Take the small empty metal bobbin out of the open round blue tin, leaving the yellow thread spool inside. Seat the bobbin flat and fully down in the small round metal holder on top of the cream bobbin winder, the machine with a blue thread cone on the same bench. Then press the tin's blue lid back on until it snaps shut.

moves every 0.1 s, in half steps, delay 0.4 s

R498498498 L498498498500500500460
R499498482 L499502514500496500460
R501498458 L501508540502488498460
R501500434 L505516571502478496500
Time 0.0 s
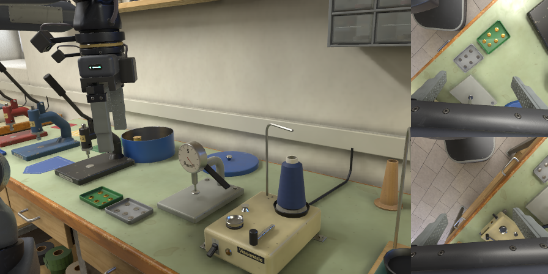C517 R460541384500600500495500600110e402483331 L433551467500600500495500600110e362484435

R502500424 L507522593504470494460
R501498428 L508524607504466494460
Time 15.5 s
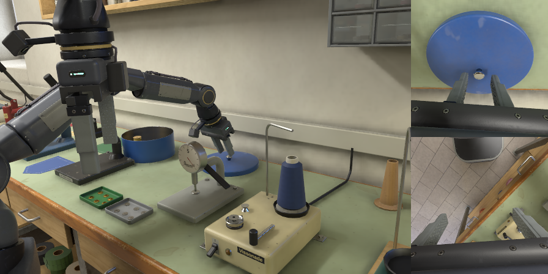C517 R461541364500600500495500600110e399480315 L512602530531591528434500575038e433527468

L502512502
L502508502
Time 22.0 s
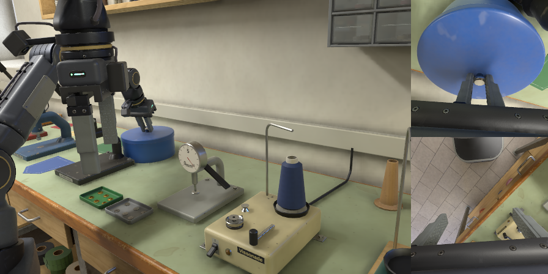C517 R461541364500600500495500600110e399480316 L441590572515590540406500535019e403515479

hold
hold
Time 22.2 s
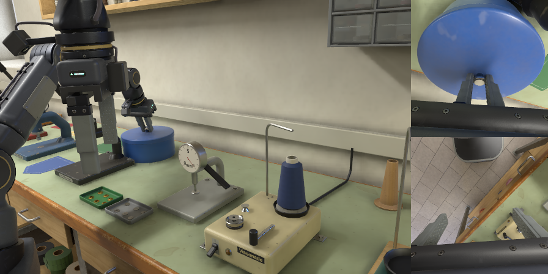C517 R461541364500600500495500600110e399480316 L441590572515591540406500535032e403515479

L501474492500502500540
L499442490500502500540
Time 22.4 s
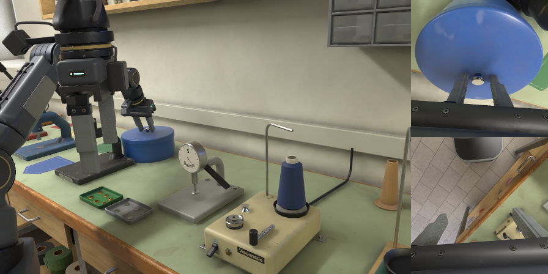C517 R461541364500600500495500600110e399480316 L441590572515591540406500535037e403515479

L496406494500500500540
L498396498500500500540
L500408502500500500540
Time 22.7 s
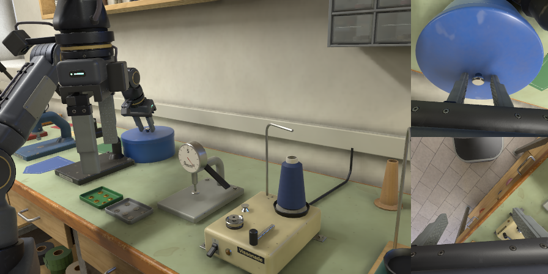C517 R461541364500600500495500600110e399480316 L441589572515591539407500536037e402515479

L500430502500500500540
L498462500500500500528
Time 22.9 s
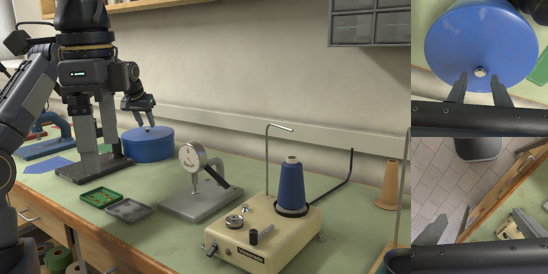C517 R461541364500600500495500600110e399480315 L441580571515591539407500536053e402512477

hold
hold
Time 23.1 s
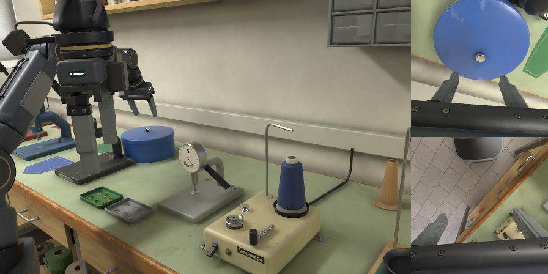C517 R461541364500600500495500600110e399480315 L441570571515591539407500536082e402511476

hold
hold
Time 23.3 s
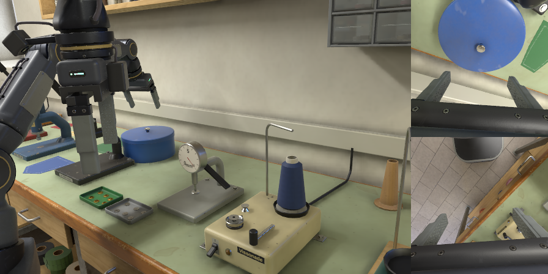C517 R461541364500600500495500600110e399480315 L441565572515591539407500536110e402511476

hold
hold
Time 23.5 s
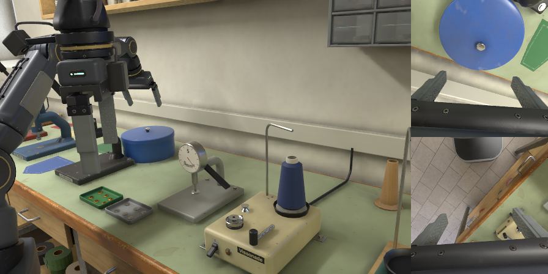C517 R461541364500600500495500600110e399480315 L441565572515591539407500536110e402511476

hold
hold
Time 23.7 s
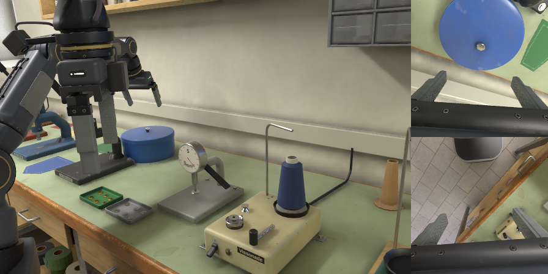C517 R461541364500600500495500600110e399480315 L441565572515591539407500536110e402511476

hold
hold
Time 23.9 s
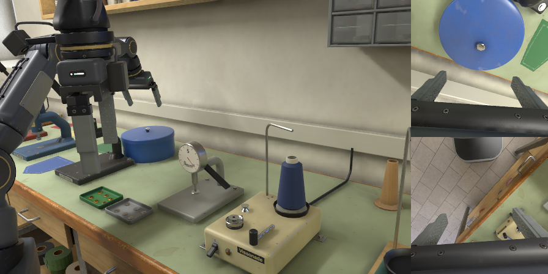C517 R461541364500600500495500600110e399480315 L441565572515591539407500536110e402511476

hold
hold
